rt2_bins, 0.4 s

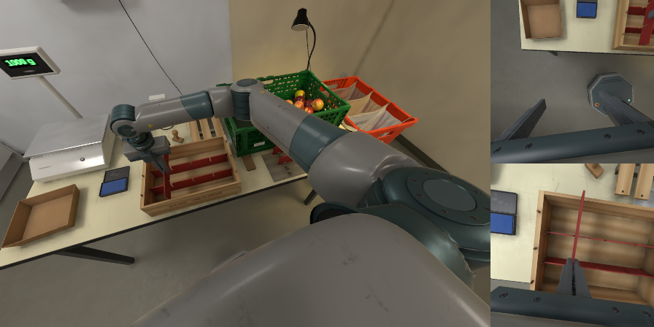R 594 74 130, 5 -1 -100, -21 -98 0, 3. L 353 453 348, 0 0 -100, 0 -100 0, 128. Base. Head -29 54. Camera 119 -32 681, 51 -29 -81, -48 -88 0

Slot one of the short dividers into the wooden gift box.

0 130 128 112 130 136 128 255 128 128 128 128 128 128 0 128 128 128 128 128
